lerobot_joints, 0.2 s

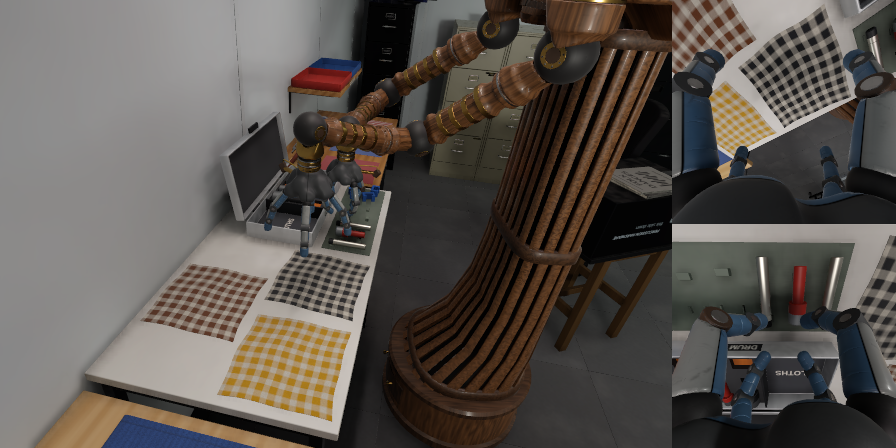R joints 38 54 -102 106 52 -90 38, 547 -47 932, 0 0 -100, 82 57 0, 70, tips 0 -45 179, 45 0 179, 0 45 179, -45 0 178. L joints -50 48 79 104 -50 -107 47, 644 263 1030, 0 0 -100, 0 -100 0, 195, tips 0 110 179, 110 0 179, 0 -110 179, -110 0 179. Torso joints 535. Base. Camera 577 1213 1640, -1 -85 -53, -100 -3 6
{"right_j1.pos": 38.0, "right_j2.pos": 54.0, "right_j3.pos": -102.5, "right_j4.pos": 106.5, "right_j5.pos": 51.7, "right_j6.pos": -90.0, "right_j7.pos": 37.9, "right_grip.pos": 36, "right_thumb_x.pos": 0.0, "right_thumb_y.pos": -44.8, "right_thumb_z.pos": 178.8, "right_index_x.pos": 44.6, "right_index_y.pos": -0.1, "right_index_z.pos": 178.8, "right_middle_x.pos": -0.1, "right_middle_y.pos": 45.2, "right_middle_z.pos": 178.9, "right_ring_x.pos": -44.5, "right_ring_y.pos": 0.2, "right_ring_z.pos": 178.5, "left_j1.pos": -50.2, "left_j2.pos": 47.6, "left_j3.pos": 79.4, "left_j4.pos": 104.4, "left_j5.pos": -49.5, "left_j6.pos": -107.3, "left_j7.pos": 46.5, "left_grip.pos": 100, "left_thumb_x.pos": 0.0, "left_thumb_y.pos": 109.7, "left_thumb_z.pos": 178.9, "left_index_x.pos": 109.8, "left_index_y.pos": 0.0, "left_index_z.pos": 178.8, "left_middle_x.pos": 0.0, "left_middle_y.pos": -109.8, "left_middle_z.pos": 178.8, "left_ring_x.pos": -109.8, "left_ring_y.pos": 0.0, "left_ring_z.pos": 178.8, "t1.pos": 534.9, "forward.pos": 0.0, "left.pos": 0.0, "turn_left.pos": 0.0}

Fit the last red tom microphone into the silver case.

{"right_j1.pos": 36.1, "right_j2.pos": 51.9, "right_j3.pos": -103.5, "right_j4.pos": 106.8, "right_j5.pos": 49.6, "right_j6.pos": -90.2, "right_j7.pos": 40.6, "right_grip.pos": 36, "right_thumb_x.pos": 0.0, "right_thumb_y.pos": -45.2, "right_thumb_z.pos": 178.8, "right_index_x.pos": 44.7, "right_index_y.pos": -0.2, "right_index_z.pos": 178.8, "right_middle_x.pos": 0.0, "right_middle_y.pos": 45.4, "right_middle_z.pos": 179.0, "right_ring_x.pos": -44.6, "right_ring_y.pos": 0.2, "right_ring_z.pos": 178.4, "left_j1.pos": -50.2, "left_j2.pos": 47.6, "left_j3.pos": 79.4, "left_j4.pos": 104.4, "left_j5.pos": -49.5, "left_j6.pos": -107.3, "left_j7.pos": 46.5, "left_grip.pos": 100, "left_thumb_x.pos": 0.0, "left_thumb_y.pos": 109.7, "left_thumb_z.pos": 178.9, "left_index_x.pos": 109.8, "left_index_y.pos": 0.0, "left_index_z.pos": 178.8, "left_middle_x.pos": 0.0, "left_middle_y.pos": -109.8, "left_middle_z.pos": 178.8, "left_ring_x.pos": -109.8, "left_ring_y.pos": 0.0, "left_ring_z.pos": 178.8, "t1.pos": 534.7, "forward.pos": -0.1, "left.pos": 0.1, "turn_left.pos": 0.0}
